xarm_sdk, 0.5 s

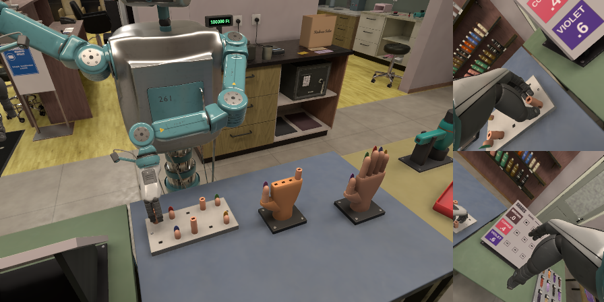R 375 -426 1157, 0 0 -100, 100 0 0, 96, tips 15 -12 123, 21 106 124, 4 106 125. L 456 -162 855, -1 0 -100, -100 0 1, 28, tips 15 -25 124, 21 -68 125, 4 -68 126. Base. Camera 1043 -162 1431, -78 30 -56, 36 93 -1
right.set_servo_cartesian([375.0, -425.8, 1156.6, -180.0, 0.0, 90.0])
right.set_gripper_position(850)
right.move_thumb(15.0, -12.0, 123.1)
right.move_index(21.2, 105.6, 124.3)
right.move_middle(4.0, 106.3, 125.3)
left.set_servo_cartesian([456.0, -162.5, 855.4, 179.6, 0.3, -89.9])
left.set_gripper_position(250)
left.move_thumb(14.8, -25.1, 124.2)
left.move_index(21.1, -68.2, 124.9)
left.move_middle(3.8, -68.5, 125.7)
base.move(0.0, 0.0, 0.0)

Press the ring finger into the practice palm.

right.set_servo_cartesian([375.0, -425.6, 1156.7, -180.0, 0.0, 90.0])
left.set_servo_cartesian([455.7, -163.4, 843.1, 179.8, 0.0, -90.0])
left.set_gripper_position(255)
left.move_thumb(14.9, -24.2, 124.3)
left.move_index(21.2, -68.2, 124.8)
left.move_middle(3.8, -68.7, 125.7)
